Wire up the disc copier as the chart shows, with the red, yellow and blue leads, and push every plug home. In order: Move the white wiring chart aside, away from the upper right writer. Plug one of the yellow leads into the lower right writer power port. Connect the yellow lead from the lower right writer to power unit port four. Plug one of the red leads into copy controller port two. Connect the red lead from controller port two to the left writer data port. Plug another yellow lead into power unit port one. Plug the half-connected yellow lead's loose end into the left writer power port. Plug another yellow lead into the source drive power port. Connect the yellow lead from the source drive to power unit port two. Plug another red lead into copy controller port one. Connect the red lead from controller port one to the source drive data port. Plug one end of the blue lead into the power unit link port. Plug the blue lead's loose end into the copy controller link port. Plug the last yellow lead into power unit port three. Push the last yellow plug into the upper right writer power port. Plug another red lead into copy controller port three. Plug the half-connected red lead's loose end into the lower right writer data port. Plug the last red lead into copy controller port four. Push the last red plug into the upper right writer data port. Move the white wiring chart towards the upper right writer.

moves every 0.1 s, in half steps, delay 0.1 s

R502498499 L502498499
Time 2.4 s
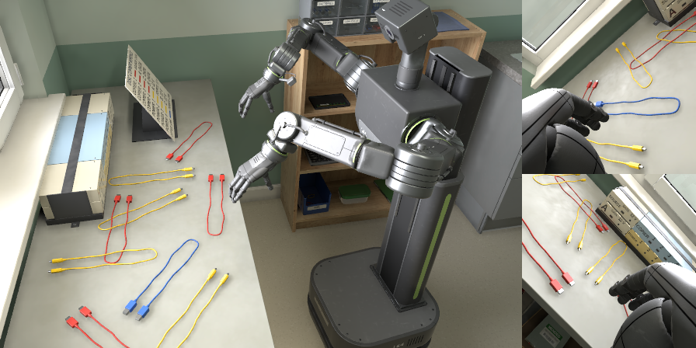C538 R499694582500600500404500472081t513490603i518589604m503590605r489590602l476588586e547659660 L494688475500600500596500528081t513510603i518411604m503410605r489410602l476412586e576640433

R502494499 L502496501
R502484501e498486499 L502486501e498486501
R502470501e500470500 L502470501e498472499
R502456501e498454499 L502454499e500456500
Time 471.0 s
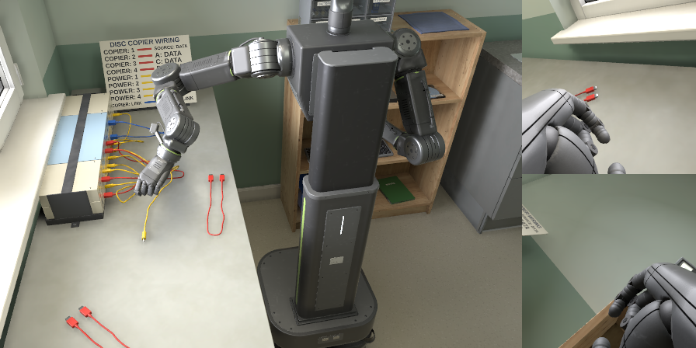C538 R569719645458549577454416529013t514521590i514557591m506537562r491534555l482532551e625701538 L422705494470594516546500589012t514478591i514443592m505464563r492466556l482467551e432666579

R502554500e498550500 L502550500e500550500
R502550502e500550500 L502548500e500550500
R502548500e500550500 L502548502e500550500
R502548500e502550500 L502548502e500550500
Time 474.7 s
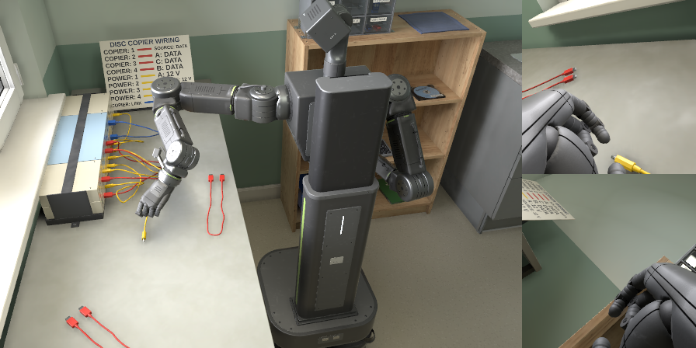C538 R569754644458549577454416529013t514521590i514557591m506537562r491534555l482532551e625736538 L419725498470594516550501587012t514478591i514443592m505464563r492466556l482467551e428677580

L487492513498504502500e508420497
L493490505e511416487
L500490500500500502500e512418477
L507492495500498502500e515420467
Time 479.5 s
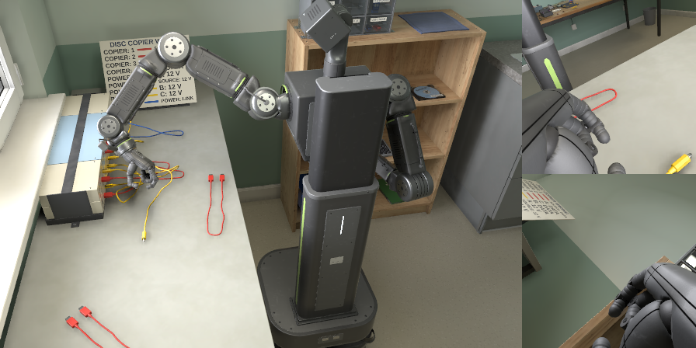C538 R569754644458549577454416529013t514521590i514557591m506537562r491534555l482532551e625736538 L414718513496588453400500508012t514478591i514443592m505464563r492466556l482467551e438639579

L505536470t500497499i500503499l500500499
L504556454502500500500t500491496i501508496m500500498r500500498l500500498
L505566446t500499499i500502499m500499500r499500500l500500499
L505572444t501496498i501506498m500500499r500500499l500500499
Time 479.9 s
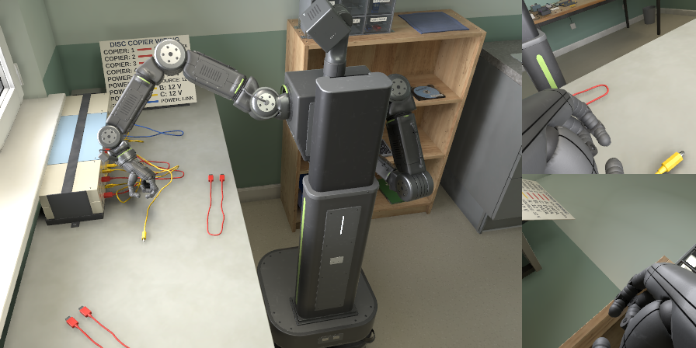C538 R569754645458549577454416529013t514521590i514557591m506537562r491534555l482532551e625736538 L415725507497588453400501508004t514472589i515448590m505464561r492466555l482467549e435643575

L507572446t500503502i499498502m500500501r500500501l500500501
L507566452t500499500i500502500
L506558460t500502502i500497502
L504544476500500502500i500498501
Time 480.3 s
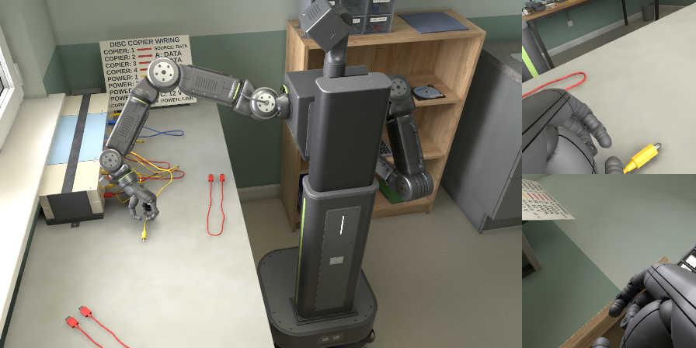C538 R569754644458549577454416529013t514521590i514557591m506537562r491534555l482532551e625736538 L415739498497589454400501508004t515473590i515449591m505464562r492466555l482467550e430654567

L503532490t500502501
L502522500
L502516502t500497500i500503500
L502510502t500494500i500505500
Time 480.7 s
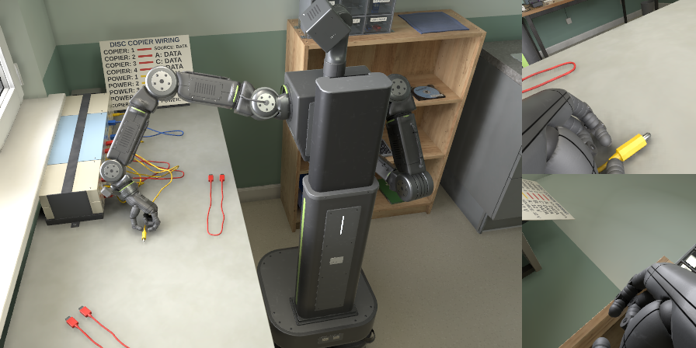C538 R569754644458549577454416529013t514521590i514557591m506537562r491534555l482532551e625736538 L416745496496589454400500508006t515474591i515447592m505463562r492466555l482467550e429659564

L502506500i500505500
Li501505500
Lt500498500i501505500
Lt500500498i500503498
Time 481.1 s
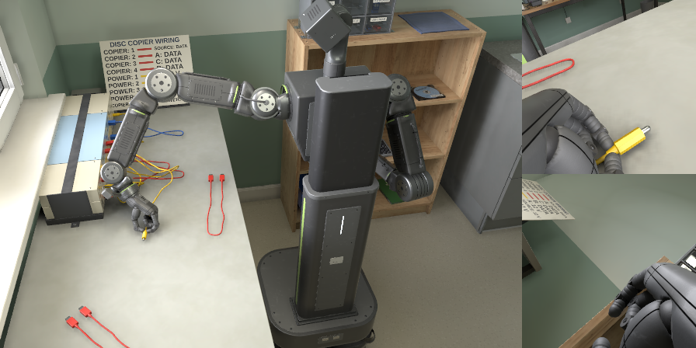C538 R569754644458549577454416529013t514521590i514557591m506537562r491534555l482532551e625736538 L416746496496589454400500508000t515469591i516452592m505464562r492466555l482467550e428660563

Lt501492495i502510494m500500498r500500498l501500498
Lt502485491i503515490m500500497
Lt502483490i503516489r500500497
Lm500500497l500500498
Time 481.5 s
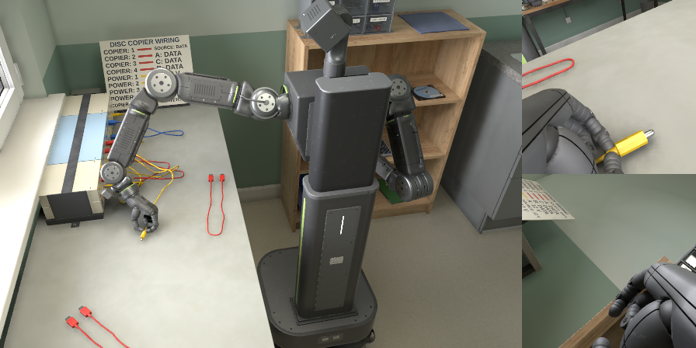C538 R569754644458549577454416529013t514521590i514557591m506537562r491534555l482532551e625736538 L416746496496589454400500508000t515468590i516455591m505463560r492466554l482467548e428660563

Lr500500498
L502492500i503515489m500500497r500500498l500500498
L502484500r500500498l501500498
L502476500
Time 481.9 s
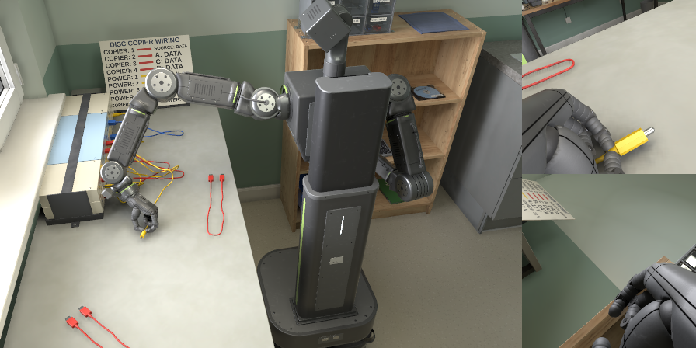C538 R569754644458549577454416529013t514521590i514557591m506537562r491534555l482532551e625736538 L416746496496589454400500508000t515468590i516455591m505463557r492466551l482467546e428660563

L504470500m500500498r500500498l500499498
L504464500
L504462498
L502472498m500499498r500499498l500499499
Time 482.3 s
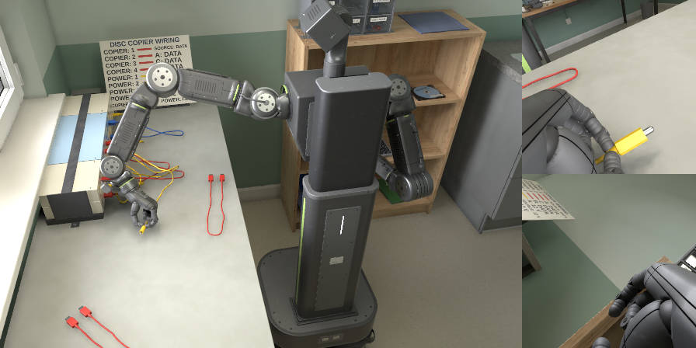C538 R569754644458549577454416529013t514521590i514557591m506537562r491534555l482532551e625736538 L416740496496589454400500508000t515468590i516455591m505463555r492466549l482466544e429657565

L502486500
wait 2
Lr499499499
L502496500
L506484501
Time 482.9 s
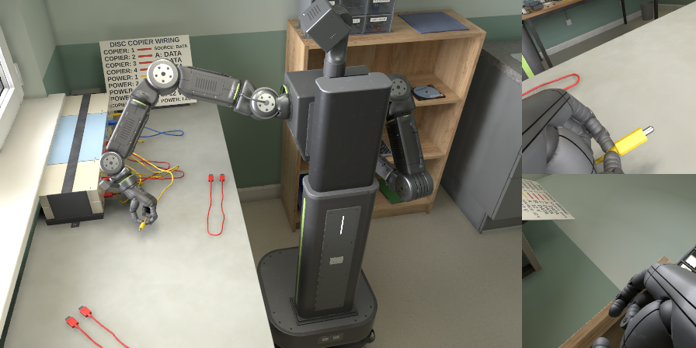C538 R569754644458549577454416529013t514521590i514557591m506537562r491534555l482532551e625736538 L416738496496589454400500508000t515468590i516455591m505462553r492465547l482465543e430655566

L510468501
L522450504e515460513
L531442507
L535448507
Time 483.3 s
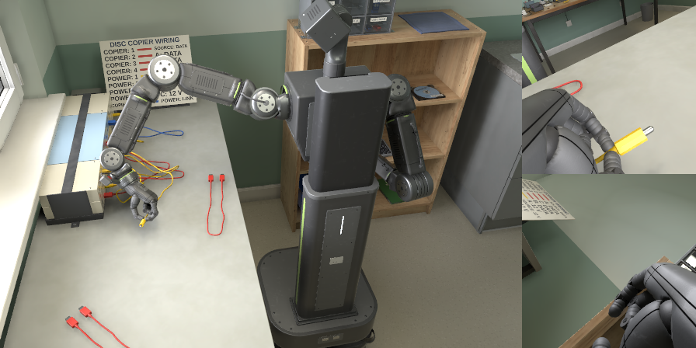C538 R569754644458549577454416529013t514521590i514557591m506537562r491534555l482532551e625736538 L417733496496589454400500508000t515468590i516455591m505462553r491465547l482465543e431651568

L532460505
L520478504
hold
hold
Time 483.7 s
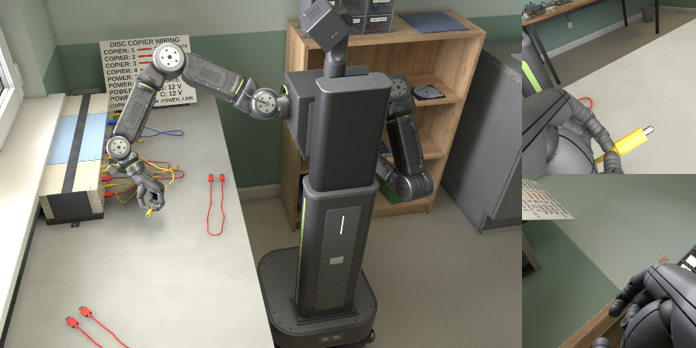C538 R569754644458549577454416529013t514521590i514557591m506537562r491534555l482532551e625736538 L423725497496589454400499508000t515468590i516455591m505462553r491465547l482465543e434644571

hold
R502498500 L502496500
R502490502e502488502 L502486500e500488500
R502476500e500474502 L502474500e500476500
R502462500e500460500 L502460502e498462500
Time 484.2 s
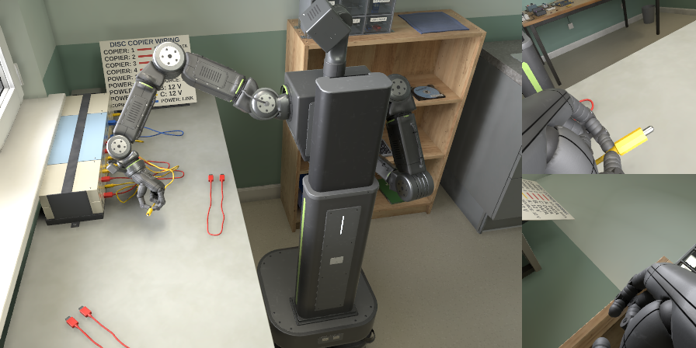C538 R569753644458549577454416529013t514521590i514557591m506537562r491534555l482532551e625736538 L423724497496589454400500508000t515468590i516455591m505462553r491465547l482465543e434643571

R502450500e502454500 L502450500e500454500
R500440500e510450501 L502438500e504446502
R502442500e508450501 L502440500e502448500
R502448500e504452500 L502446502e500450500
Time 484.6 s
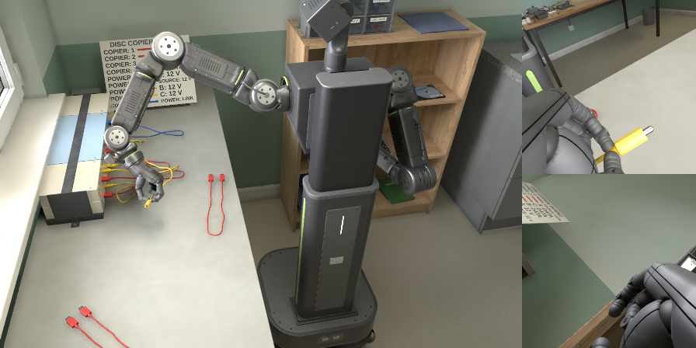C538 R569745644458549577454416529013t514521590i514557591m506537562r491534555l482532551e626728538 L423716497496589454400500508000t515468590i516455591m505462553r491465547l482465543e434635571

R502452502e500452500 L502450500e500454500
R500454502e496452500 L502454500e498454500
R502450500e498450500 L502450500e500452500
R502452500e498450500 L502452500e500452498
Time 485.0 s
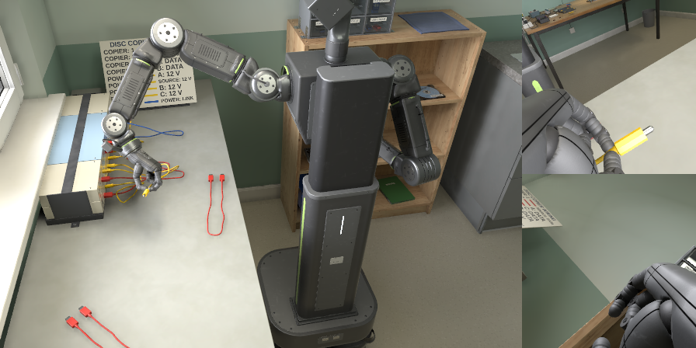C538 R569735645458549577454416529013t514521590i514557591m506537562r491534555l482532551e626719539 L423706497496589454400500508000t515468590i516455591m505462553r491465547l482465543e435626571

R502452500e498452500 L502450500e500452498
R502454500e498452500 L502452500e500454500
R502454500e498452500 L502452502e500454500
R502452500e500452500 L502450502e500452500
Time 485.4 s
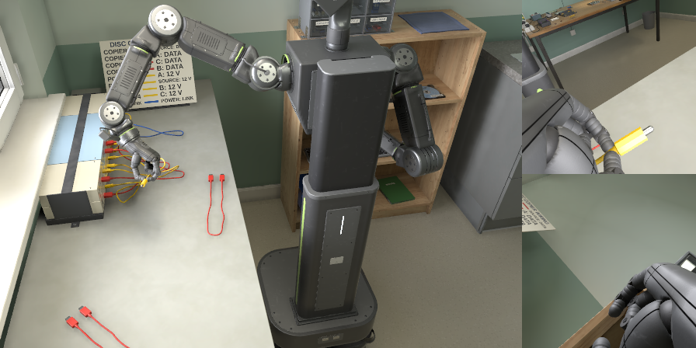C538 R569726645458549577454416529013t514521590i514557591m506537562r491534555l482532551e626710539 L423697497496589454400500508000t515468590i516455591m505462553r491465547l482465543e435617571

R502452500e500452500 L502452500e500452500
R502452500e500452500 L502450500e500452500
R502454500e498452500 L502452500e498454500
R502460500e494454499 L502456500e498456498
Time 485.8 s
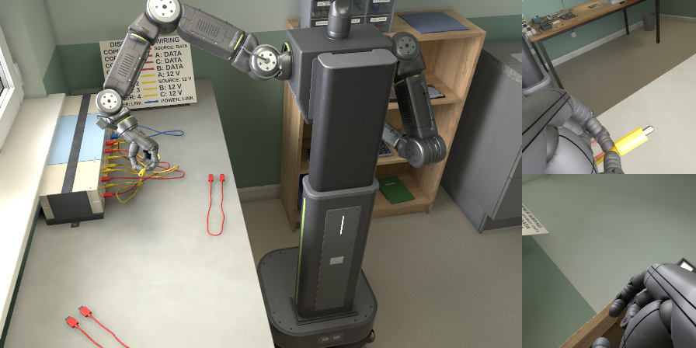C538 R569718644458549577454416529013t514521590i514557591m506537562r491534555l482532551e626701538 L423689497496589454400500508000t515468590i516455591m505462553r491465547l482465543e435608571

R502470502e490460499 L502468500e496464496
hold
hold
R500498500
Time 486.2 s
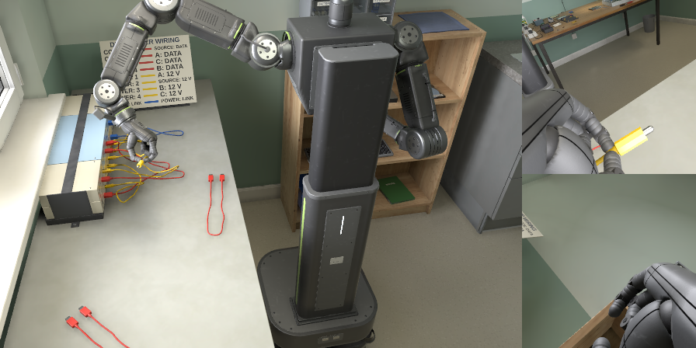C538 R569712645458549577454416529013t514521590i514557591m506537562r491534555l482532551e625694538 L423683497496589454400500508000t515468590i516455591m505462553r491465547l482465543e434602571

hold
R502498500
hold
hold
B506501495
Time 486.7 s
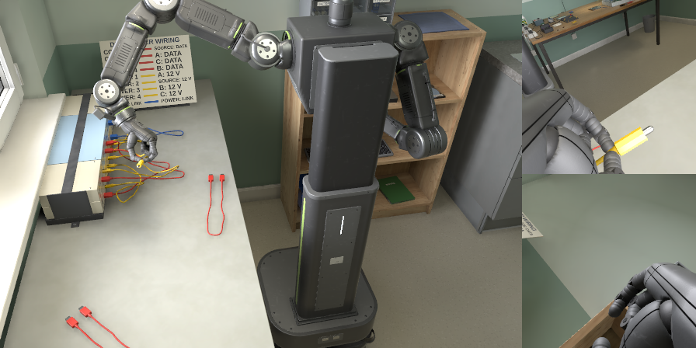C538 R569712645458549577454416529013t514521590i514557591m506537562r491534555l482532551e625694538 L423682497496589454400500508000t515468590i516455591m505462553r491465547l482465543e434602571

B519502485
B533503474
B544504465
B552505458
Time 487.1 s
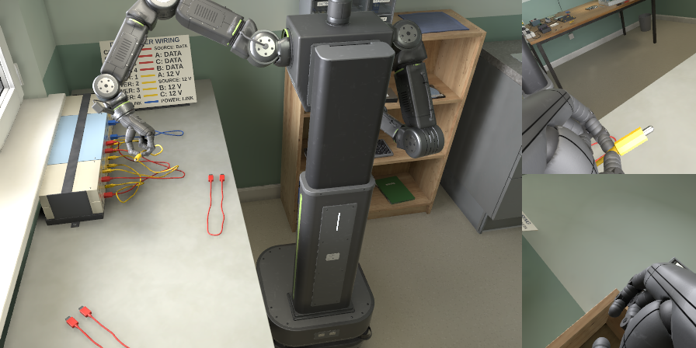C538 R571711650462549579455416530013t514521590i514557591m506537562r491534555l482532551e622694543 L419683508494589455401500512000t515468590i516455591m505462553r491465547l482465543e433601584

B557506454
B558506454
B554505456
B547504462
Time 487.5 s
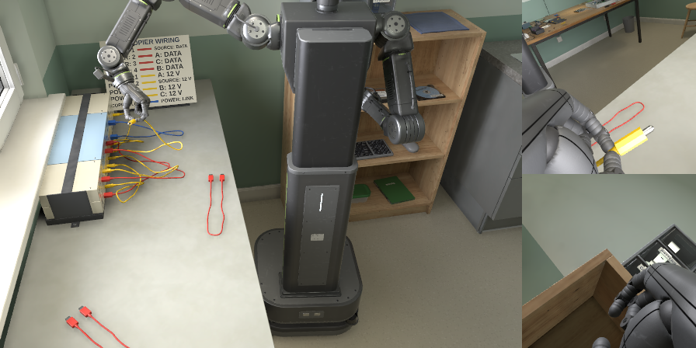C538 R577712673473549583460416537013t514521590i514557591m506537562r491534555l482532551e613694558 L407683553488589455403500526000t515468590i516455591m505462553r491465547l482465543e431601624

B538503470
B525503480
B511501491
hold
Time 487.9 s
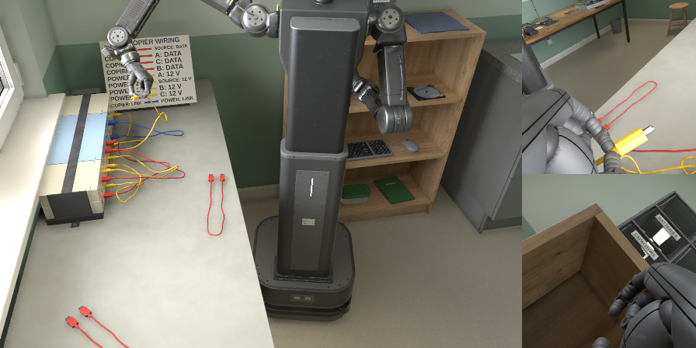C538 R584712688480550585463416541013t514521590i514557591m506537562r491534555l482532551e609694569 L404682584484588456406500535000t515468590i516455591m505462553r491465547l482465543e434601652

hold
hold
hold
hold
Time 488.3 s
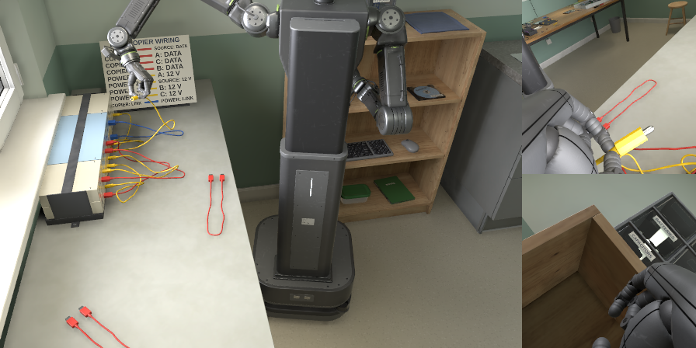C538 R584711686481549585463416540013t514521590i514557591m506537562r491534555l482532551e609694569 L403683583484589457406500535000t515468590i516455591m505462553r491465547l482465543e434601652

hold
hold
hold
L496498521502508502500
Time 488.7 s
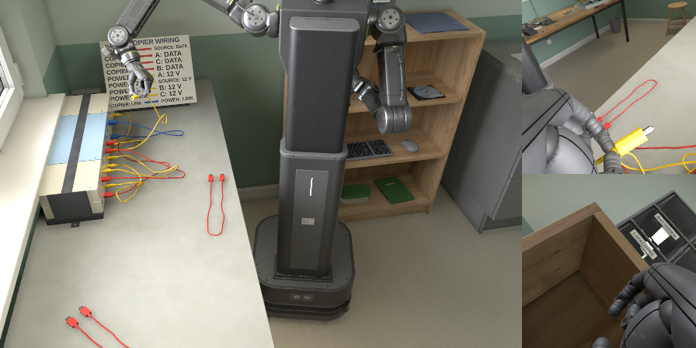C538 R584712687481549585463416540013t514521590i514557591m506537562r491534555l482532551e609694569 L403682584484589456406500535000t515468590i516455591m505462553r491465547l482465543e434602652

L488502547507518505500
L479516577509528506500
L473532596512536508500
L468544605514540510500
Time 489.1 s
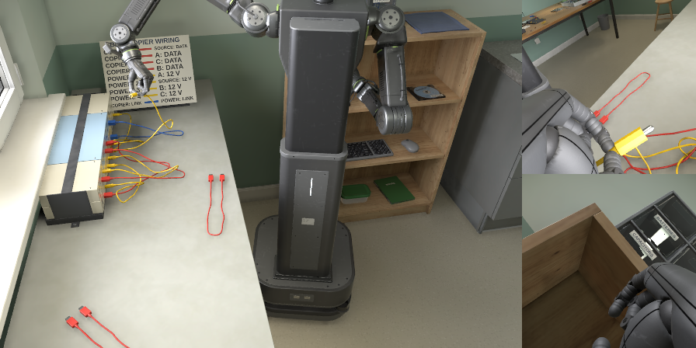C538 R584712687481549585463416540013t514521590i514557591m506537562r491534555l482532551e609694569 L401684591478589461410497543000t515468590i516455591m505462553r491465547l482465543e436599655

L467552608516542509500
L466554606516542509500
L466558604516544509500
L464560602516544509500
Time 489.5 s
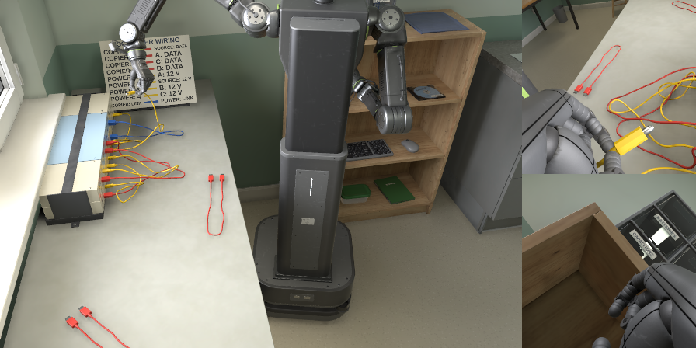C538 R584712687481549585463416540013t514521590i514557591m506537562r491534555l482532551e609694569 L394693611465591476425488564000t515468590i516455591m505462553r491465547l482465543e440599661

L464562602516542509500
L461562601516542511500
L461564597516542511500
L456566593516544511500
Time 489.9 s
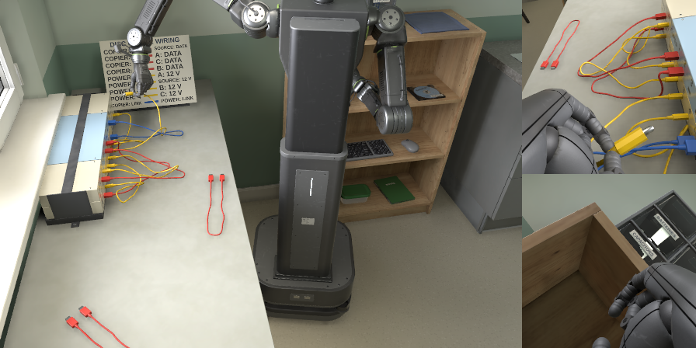C538 R584712687481549585463416540013t514521590i514557591m506537562r491534555l482532551e609694569 L387705631456590495445478581000t515468590i516455591m505462553r491465547l482465543e440604666

L456570591516544509500
L451574586516544509500
L449574576516542509500
L451566554514534508500
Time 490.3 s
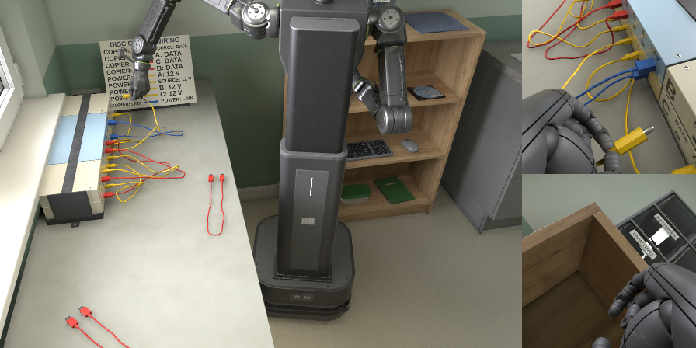C538 R584712687481549585463416540013t514521590i514557591m506537562r491534555l482532551e609694569 L378718649452586516470467590000t515468590i516455591m505462553r491465547l482465543e437613669

L459552530511526506500
L474530511507516505500
hold
hold
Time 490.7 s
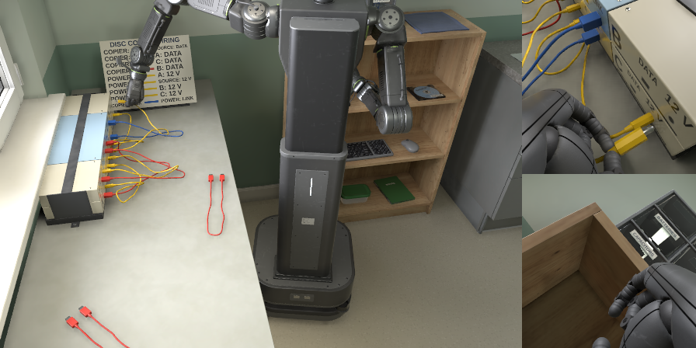C538 R584712687481549585463416540013t514521590i514557591m506537562r491534555l482532551e609694569 L370728657453583530488461591000t515468590i516455591m505462553r491465547l482465543e434623667

hold
hold
hold
hold
hold
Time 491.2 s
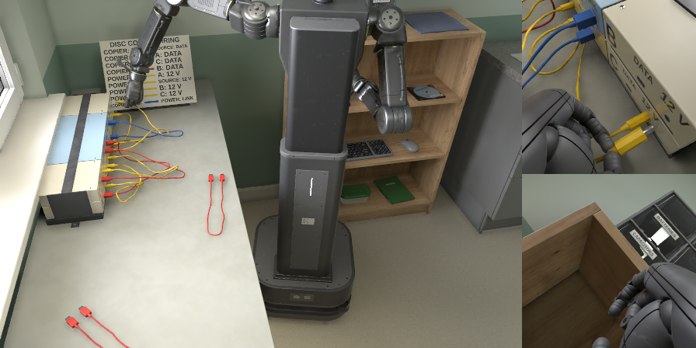C538 R584712687481549585463416540013t514521590i514557591m506537562r491534555l482532551e609694569 L370728657453583531489460591000t515468590i516455591m505462553r491465547l482465543e433624666

L501496496
hold
L502498498
hold
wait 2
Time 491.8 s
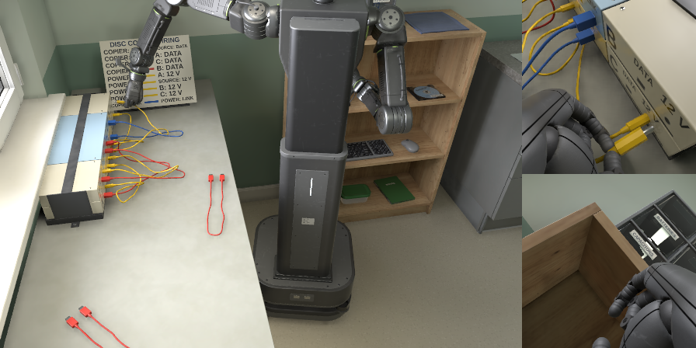C538 R584712687481549585463416540013t514521590i514557591m506537562r491534555l482532551e609694569 L369728657453583531489460591000t515468590i516455591m505462553r491465547l482465543e433624666

L500494498503500491500
L498490498505500481500
L496490499506502475500
L495492497506502475500
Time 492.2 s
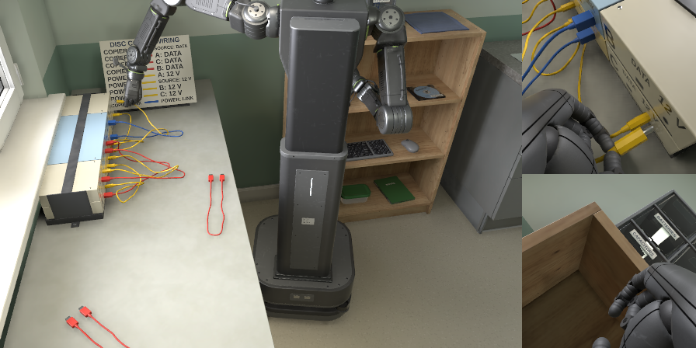C538 R584712687481549585463416540013t514521590i514557591m506537562r491534555l482532551e609694569 L369727657459585532486459590000t515468590i516455591m505462553r491465547l482465543e431622663

hold
hold
L502498500
L500498500500500500500
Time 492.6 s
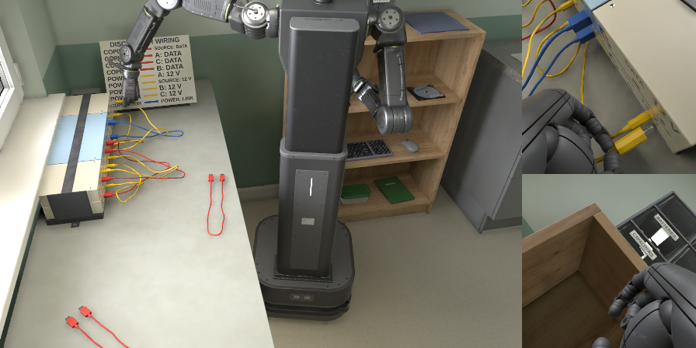C538 R584712687481549585463416540013t514521590i514557591m506537562r491534555l482532551e609694569 L369727656467588534483459590000t515468590i516455591m505462553r491465547l482465543e428622656

hold
hold
L500498498
L498498498
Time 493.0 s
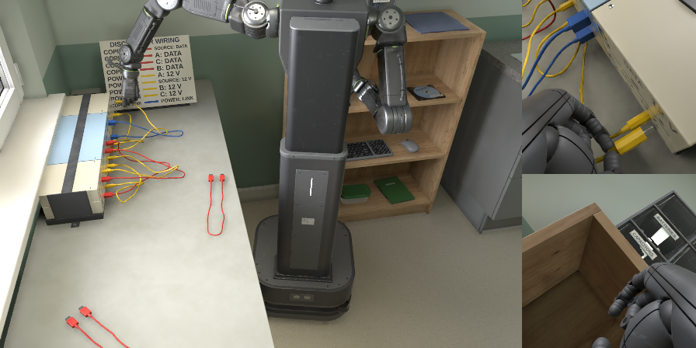C538 R584712687481549585463416540013t514521590i514557591m506537562r491534555l482532551e609694569 L369727656467588534483459590000t515468590i516455591m505462553r491465547l482465543e428623656

L493498497
L491500497
L491498497
L493498497
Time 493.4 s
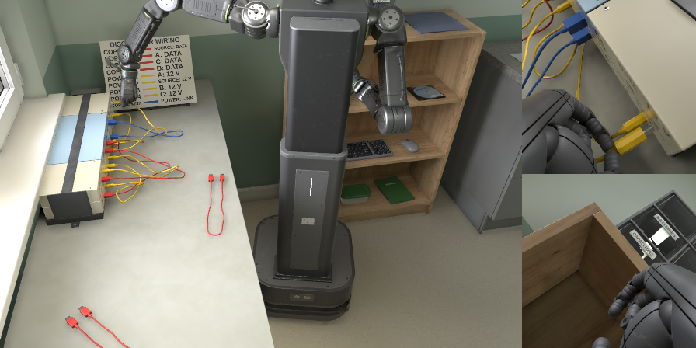C538 R584712687481549585463416540013t514521590i514557591m506537562r491534555l482532551e609694569 L367727656467588534483459590000t515468590i516455591m505462553r491465547l482465543e428624655

L495498497
L495498497
hold
L498498498
